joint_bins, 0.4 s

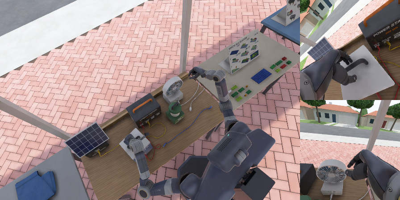R joints 49 66 -20 92 47 -90 34, 581 -366 369, 43 40 -81, 87 -43 25, 0, tips 15 35 125, 16 58 125, 6 43 74, -10 40 66, -22 39 60. L joints 47 65 -49 97 43 -97 23, 551 281 223, 0 2 -100, -100 -3 0, 44, tips 15 -17 124, 23 -77 126, 6 -76 125, -10 -40 66, -22 -39 60. Torso joints 551. Base. Camera 122 294 1426, 43 -25 -87, -67 -74 -13

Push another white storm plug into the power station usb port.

128 128 128 128 128 128 128 2 128 128 128 128 128 128 128 128 128 128 128 128 128 128 128 128 128 128 128 128 128 128 75 128 125 128 128 133 128 128 132 128 128 128 128 128 128 128 128 128 128 128
